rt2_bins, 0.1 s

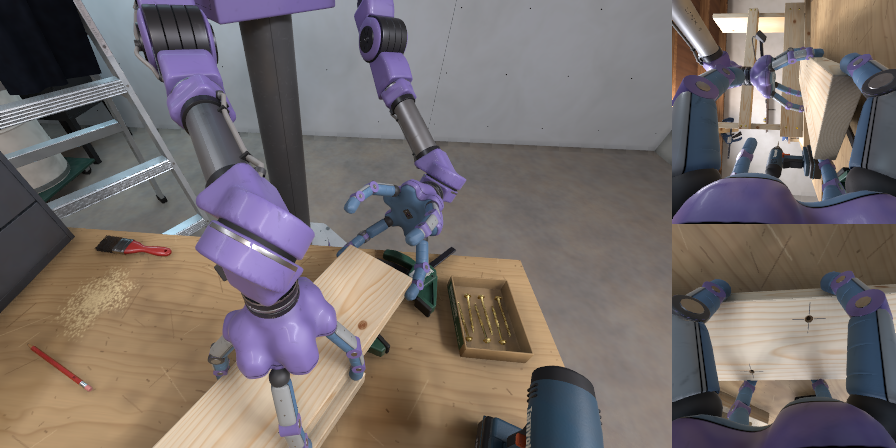R 764 -400 807, 4 -1 -100, 54 84 2, 175, tips 0 -102 180, 92 -19 181, -13 93 182, -99 17 180. L 698 -175 870, 25 -97 6, -67 -22 -71, 169, tips 0 105 178, 83 0 182, 0 -83 182, -106 -7 177. Camera 949 -453 1281, -58 42 -70, 60 80 -1

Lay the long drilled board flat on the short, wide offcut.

0 128 128 126 128 128 128 46 128 125 128 132 126 128 126 132 128 124 130 128 128 128 128 128 128 128 75 128 131 127 129 128 128 128 127 128 124 126 128
